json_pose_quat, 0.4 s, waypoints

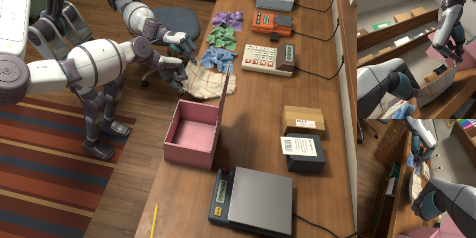R 607 -146 837, 53 -19 -83, 34 94 -1, 0, tips 14 53 152, 29 59 154, 9 55 79. L 580 52 834, 76 -11 -64, -63 13 -77, 0, tips 12 -52 153, 26 -60 154, 9 -56 79. Base. Camera 1005 -1024 1743, -28 60 -75, 91 42 0
{"right": {"position": [0.607, -0.146, 0.837], "rotation": [0.288, 0.163, 0.942, -0.053], "gripper": 0.000, "thumb": [0.014, 0.053, 0.152], "index": [0.029, 0.059, 0.154], "middle": [0.009, 0.055, 0.079]}, "left": {"position": [0.580, 0.052, 0.834], "rotation": [0.284, -0.578, 0.697, -0.315], "gripper": 0.000, "thumb": [0.012, -0.052, 0.153], "index": [0.026, -0.060, 0.154], "middle": [0.009, -0.056, 0.079]}, "base": [0.000, 0.000, 0.000]}

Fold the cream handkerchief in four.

{"right": {"position": [0.613, -0.139, 0.891], "rotation": [0.280, 0.193, 0.939, -0.058], "thumb": [0.023, 0.069, 0.146], "index": [0.029, 0.045, 0.147]}, "left": {"position": [0.627, 0.063, 0.890], "rotation": [0.219, -0.517, 0.776, -0.289], "thumb": [0.023, -0.073, 0.146], "index": [0.029, -0.043, 0.147], "middle": [0.009, -0.055, 0.079]}}
